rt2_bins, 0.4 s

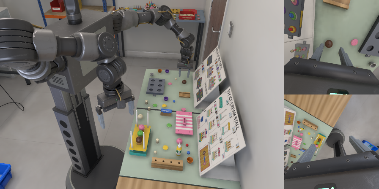R 415 -259 436, 0 0 -100, -47 -88 0, 110. L 395 648 76, 0 -1 -100, -95 -32 0, 50. Base. Camera 781 -744 1019, -37 69 -62, 89 46 -2

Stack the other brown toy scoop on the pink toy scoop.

0 128 128 128 128 128 128 0 128 136 119 129 128 126 139 128 128 128
